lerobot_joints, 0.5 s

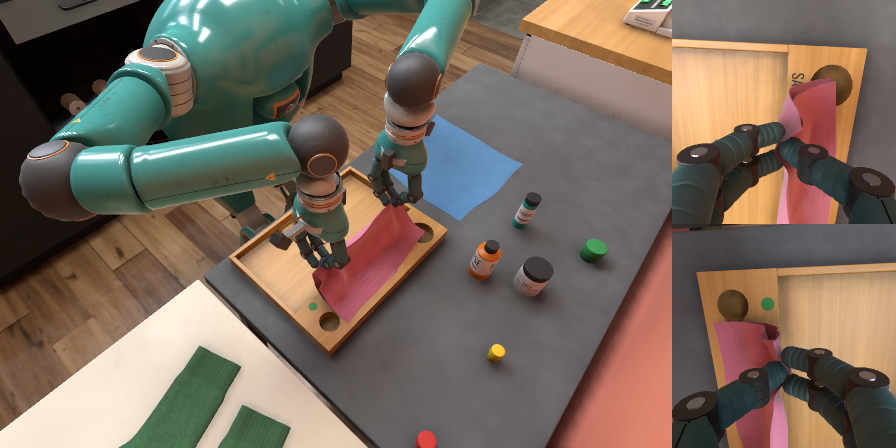R joints 122 81 -73 104 103 -96 -127, 522 -255 108, 1 -1 -100, -100 2 -1, 0, tips 0 -7 143, 12 6 145, -12 6 145. L joints 144 30 -91 72 -66 86 69, 529 -77 113, 0 0 -100, 100 -3 0, 0, tips 0 6 143, 12 -7 146, -12 -7 145. Torso joints 293. Base. Camera 775 -507 654, -41 46 -79, 74 67 1
{"right_j1.pos": 122.2, "right_j2.pos": 80.7, "right_j3.pos": -72.7, "right_j4.pos": 103.8, "right_j5.pos": 103.0, "right_j6.pos": -95.8, "right_j7.pos": -127.0, "right_grip.pos": 0, "right_thumb_x.pos": 0.0, "right_thumb_y.pos": -6.6, "right_thumb_z.pos": 143.4, "right_index_x.pos": 11.5, "right_index_y.pos": 6.0, "right_index_z.pos": 145.2, "right_middle_x.pos": -11.5, "right_middle_y.pos": 5.8, "right_middle_z.pos": 144.8, "left_j1.pos": 143.9, "left_j2.pos": 29.7, "left_j3.pos": -91.4, "left_j4.pos": 72.2, "left_j5.pos": -65.9, "left_j6.pos": 85.9, "left_j7.pos": 68.9, "left_grip.pos": 0, "left_thumb_x.pos": 0.0, "left_thumb_y.pos": 5.8, "left_thumb_z.pos": 143.0, "left_index_x.pos": 11.5, "left_index_y.pos": -7.3, "left_index_z.pos": 145.6, "left_middle_x.pos": -11.5, "left_middle_y.pos": -6.9, "left_middle_z.pos": 144.9, "t1.pos": 293.2, "forward.pos": 0.0, "left.pos": 0.0, "turn_left.pos": 0.0}

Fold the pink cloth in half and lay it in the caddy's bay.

{"right_j1.pos": 116.4, "right_j2.pos": 89.1, "right_j3.pos": -72.2, "right_j4.pos": 122.7, "right_j5.pos": 102.3, "right_j6.pos": -88.8, "right_j7.pos": -117.9, "right_grip.pos": 0, "right_thumb_x.pos": 0.0, "right_thumb_y.pos": 2.7, "right_thumb_z.pos": 138.4, "right_index_x.pos": 11.5, "right_index_y.pos": 0.0, "right_index_z.pos": 142.8, "right_middle_x.pos": -11.5, "right_middle_y.pos": -0.7, "right_middle_z.pos": 141.6, "left_j1.pos": 142.9, "left_j2.pos": 33.3, "left_j3.pos": -92.5, "left_j4.pos": 92.6, "left_j5.pos": -68.8, "left_j6.pos": 78.1, "left_j7.pos": 84.0, "left_grip.pos": 0, "left_thumb_x.pos": 0.0, "left_thumb_y.pos": -1.9, "left_thumb_z.pos": 139.5, "left_index_x.pos": 11.5, "left_index_y.pos": -0.5, "left_index_z.pos": 143.1, "left_middle_x.pos": -11.5, "left_middle_y.pos": 0.1, "left_middle_z.pos": 141.5, "t1.pos": 292.6, "forward.pos": 0.2, "left.pos": 0.3, "turn_left.pos": 0.0}
